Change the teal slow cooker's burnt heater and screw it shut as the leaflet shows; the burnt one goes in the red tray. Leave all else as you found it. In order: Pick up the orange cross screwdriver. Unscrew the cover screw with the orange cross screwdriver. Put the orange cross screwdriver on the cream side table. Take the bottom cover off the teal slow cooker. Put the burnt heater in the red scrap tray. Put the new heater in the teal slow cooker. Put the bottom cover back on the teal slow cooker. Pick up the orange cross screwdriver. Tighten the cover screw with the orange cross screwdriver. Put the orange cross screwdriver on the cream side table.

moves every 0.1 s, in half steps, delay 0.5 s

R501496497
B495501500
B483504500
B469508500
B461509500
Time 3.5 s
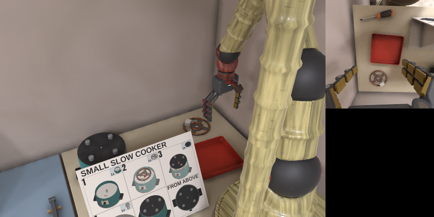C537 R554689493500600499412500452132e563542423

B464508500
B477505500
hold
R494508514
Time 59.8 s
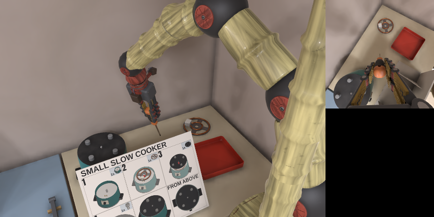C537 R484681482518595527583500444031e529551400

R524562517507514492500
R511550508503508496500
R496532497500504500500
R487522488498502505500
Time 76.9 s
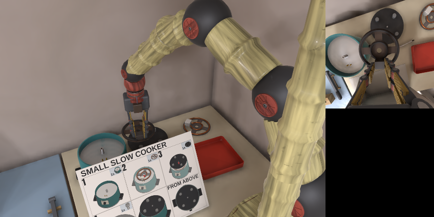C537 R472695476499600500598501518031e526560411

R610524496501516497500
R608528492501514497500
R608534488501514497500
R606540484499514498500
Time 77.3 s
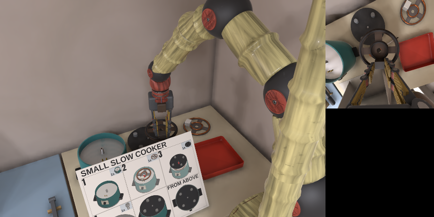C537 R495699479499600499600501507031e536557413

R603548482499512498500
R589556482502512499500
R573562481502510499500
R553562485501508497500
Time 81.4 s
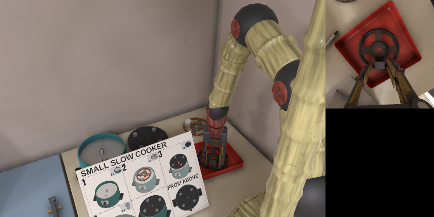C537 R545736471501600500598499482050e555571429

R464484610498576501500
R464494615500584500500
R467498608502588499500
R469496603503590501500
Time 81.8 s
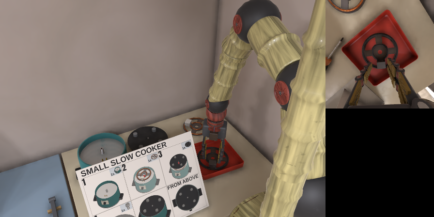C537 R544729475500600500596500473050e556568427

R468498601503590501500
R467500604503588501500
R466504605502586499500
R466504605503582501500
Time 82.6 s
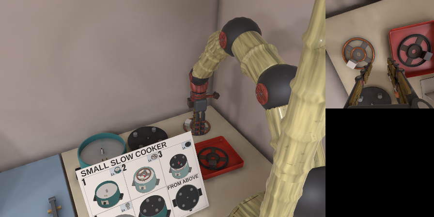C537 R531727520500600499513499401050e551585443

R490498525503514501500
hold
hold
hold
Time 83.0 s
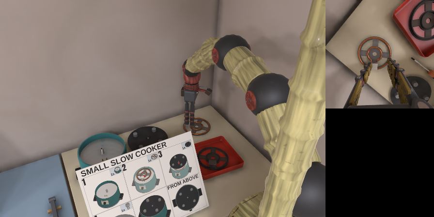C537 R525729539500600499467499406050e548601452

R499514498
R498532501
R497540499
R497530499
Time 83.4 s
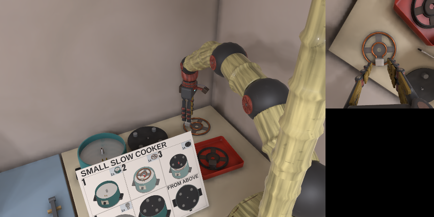C537 R524729544500600499458499409050e547608455

R499514498
hold
hold
hold
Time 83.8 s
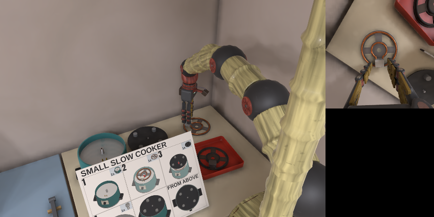C537 R524734544500600499458499409050e547611455

hold
hold
R501496497500500500460
R500496496500500500460
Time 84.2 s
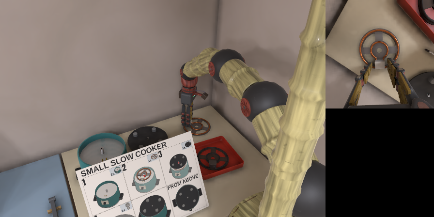C537 R523737545500600500458500409050e547614456

R500496496500500500460
hold
R501496497500500500460
R501496497500500500460
R501496497500500500466
hold
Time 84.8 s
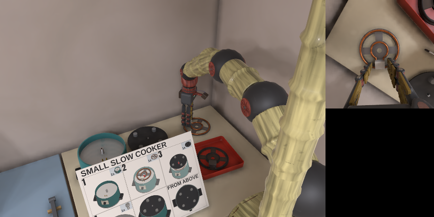C537 R523737544500600500458500409050e547614456

hold
hold
R496480493500496500500
R488450486500488500500
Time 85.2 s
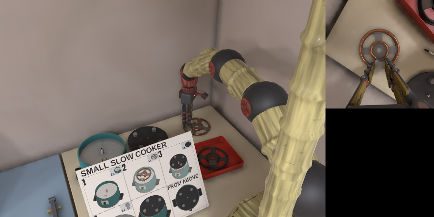C537 R523737544500600499458499409032e547614456

R470424472502478499500
R449418452502468499500
R431428434499460498500
R421438428497454499500
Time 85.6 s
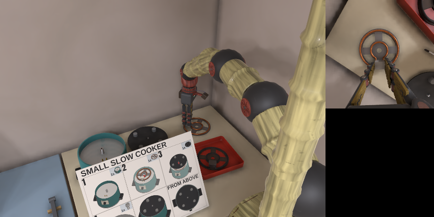C537 R523737544500600500458499409031e547614456

R419448424497450499500
R420454422498446501500
R421456419498444501500
R423458418498442501500
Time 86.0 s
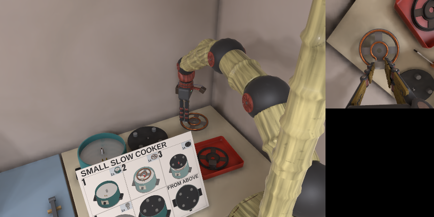C537 R518726540500600501472501404031e544601452

R424462415500438500500
R423464414500436500500
R424468413497434499500
R424468415497432499500
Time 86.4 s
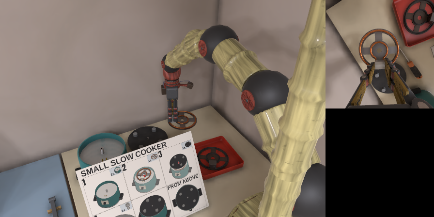C537 R501715525500600500506500400031e536588442

R426470416498430501500
R429472417500430500500
R432474418500432500500
R431476421498434501500
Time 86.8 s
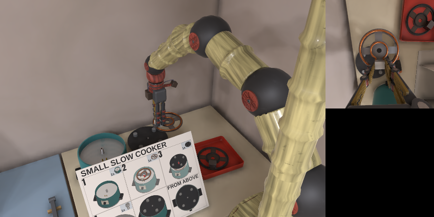C537 R485708508500600501547501412031e528578432

R431478425498436501500
R430480428498438501500
R429484431500440500500
R427488432500444500500
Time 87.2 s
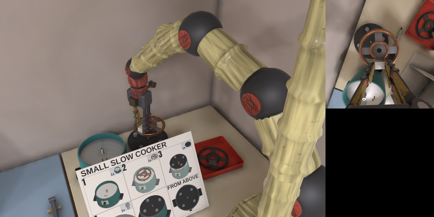C537 R469703492500600500583500445031e521572422

R430494437498450501500
R434502444499458503500
R448514455499468503500
R467524470501478502500
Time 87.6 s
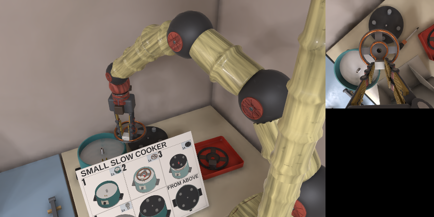C537 R454699477500600500599500488031e514569414

R483522484501486502500
hold
hold
R504494500
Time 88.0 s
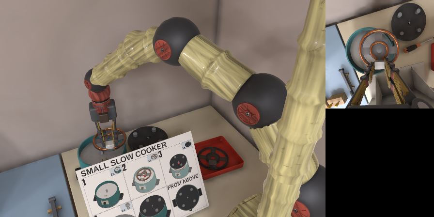C537 R439699464501600500597499524031e507571408

hold
hold
hold
R504496500
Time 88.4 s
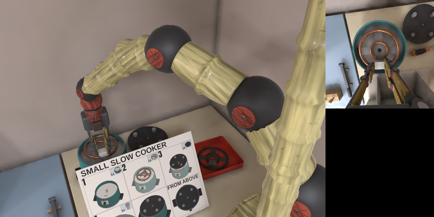C537 R433703460500600500594500535031e503574406

hold
hold
hold
R502500499
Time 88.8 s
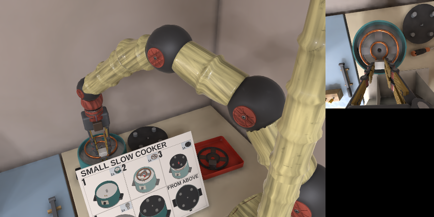C537 R433703460500600500594500535031e503574406

R502506499500502500500
R504510498
R504510498
R502510499
R502512499
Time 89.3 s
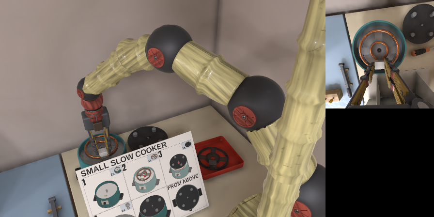C537 R434703460500600500594500535031e503574406

R502512499
R504512498
R504510500
R504510500
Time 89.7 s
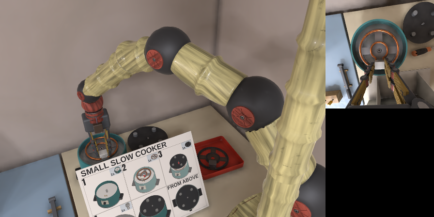C537 R434706460500600500594500534031e502576407

R502508499
R502504499
R502502499
hold
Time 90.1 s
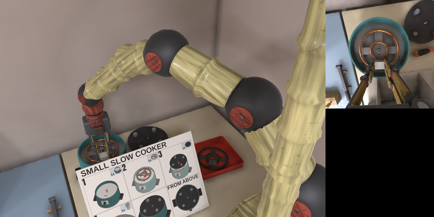C537 R434709460500600500594500534031e502578408

hold
R504500498501500502519
hold
hold
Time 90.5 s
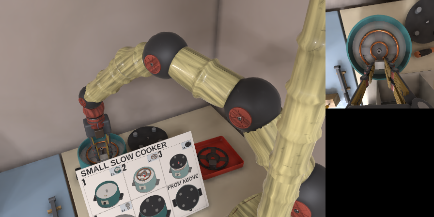C537 R434712460500600500594500534031e501579408

hold
R502500499500500500500
hold
hold
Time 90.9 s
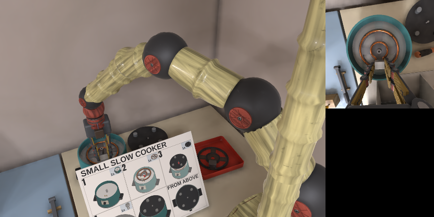C537 R434712460500600500594500534031e501579408

hold
R504490500
R513458507500504500500
R525428519500508500500
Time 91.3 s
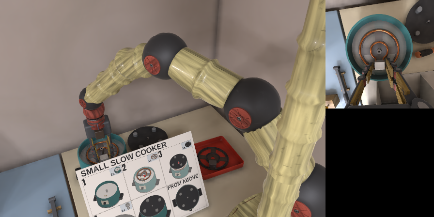C537 R434713460500600500594500534045e501580408

R553426547501516502500
R584454572500524500500
R599484589497532499500
R601500592497536499500
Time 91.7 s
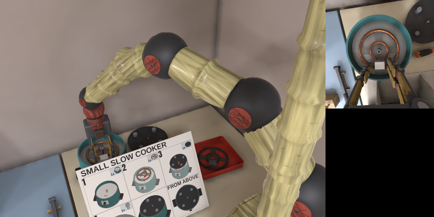C537 R434712460500600500594500534050e501579408

R599514589499538498500
R598520587502538499500
R596530584502538499500
R596540584502540499500
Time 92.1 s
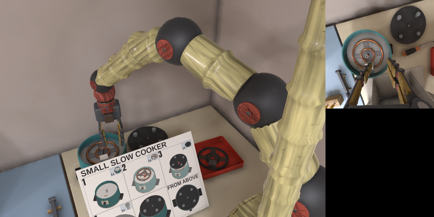C537 R446700471499600501598500521050e509571410

R590554580502538499500
R582568573502534499500
R565578557502530499500
R546578542502524499500
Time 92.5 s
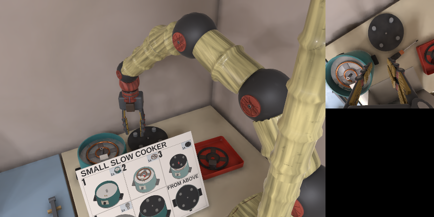C537 R466704489500600499600500494050e518573420

R528570524502518499500
R514556511503512501500
R505530502
hold
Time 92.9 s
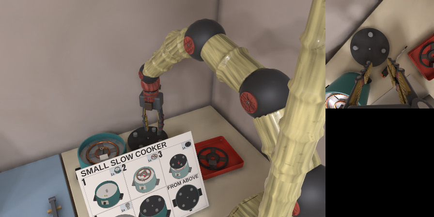C537 R483716504500600499595500469050e526581431

hold
hold
R501514497
R499530498
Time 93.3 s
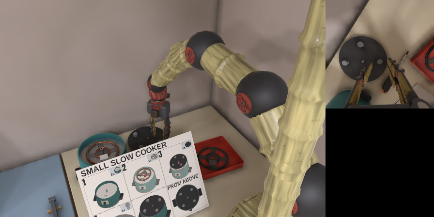C537 R489730509500600499591500458050e527591438

R501538497
R502528499
R502512499
hold
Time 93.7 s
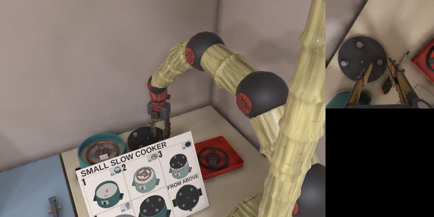C537 R489731509500600500591500458050e527592438

hold
R504496498
R504498498500500500460
R503498501500500500460
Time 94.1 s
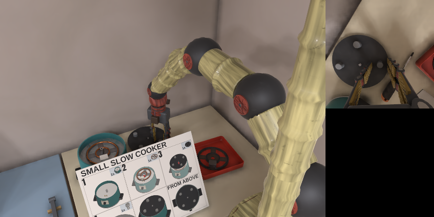C537 R488738509500600500591500458050e526597440

R502496499500500500460
hold
hold
R502496499500500500460
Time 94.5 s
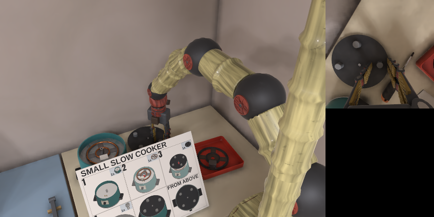C537 R488738509500600500591500458050e526597440

R502496499500500500461
hold
hold
hold
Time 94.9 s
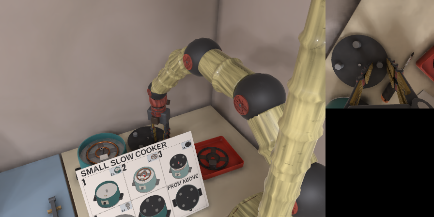C537 R488738509500600500591500458042e526597440

hold
hold
R502492499
R502470499
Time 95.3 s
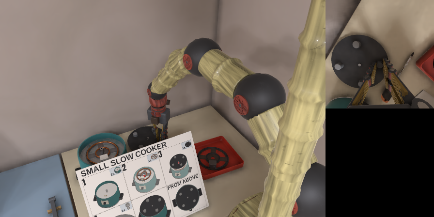C537 R488738509500600500591500458020e526597440

R502442499
R498410496
R495394489
R486388480
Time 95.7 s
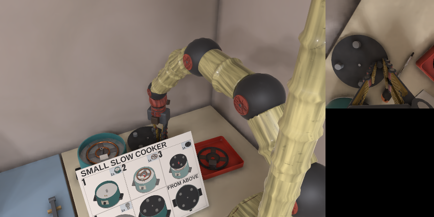C537 R488738509500600500591500458020e526597440

R477390473
R468398463
R459406454
R448420441
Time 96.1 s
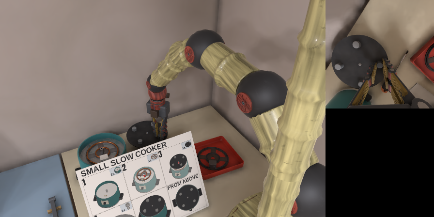C537 R488726508500600500591500458020e527590437

R442434433
R435452425
R431468421
R428484420
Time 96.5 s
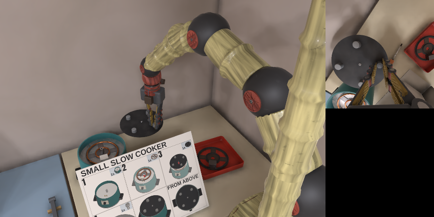C537 R482705502500600500591500458020e528576429

R428496420
R431510421499500503500
R433520424
R444530434
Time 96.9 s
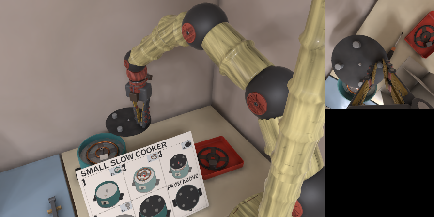C537 R469693489501600500591500458020e524567419

R456532448
R472534467
R487530484
R499516494
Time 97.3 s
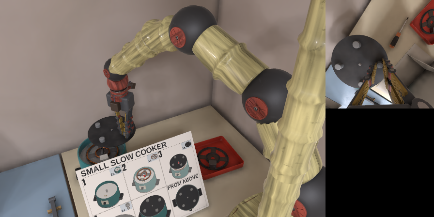C537 R454694473501600500591499458020e517566411

R503504496
hold
hold
hold
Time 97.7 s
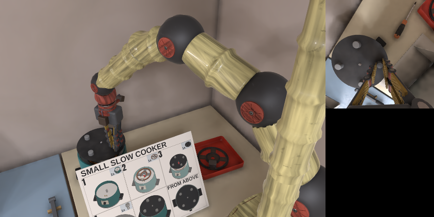C537 R445702464501600500591500458020e510569408

hold
R502498499
R504500498
R504502498
